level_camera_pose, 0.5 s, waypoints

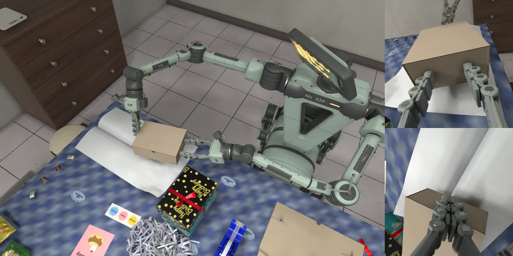R -224 870 646, -4 91 -42, 29 41 86, 0. L -18 880 573, -91 29 29, 30 0 95, 50. Camera 972, 0 79 61, 100 -1 0
R444718411496591458529541586000 L496720393409529529530500595050

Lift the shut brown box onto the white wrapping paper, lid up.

R426721413498590457525542587000 L476723399408529526527500596050
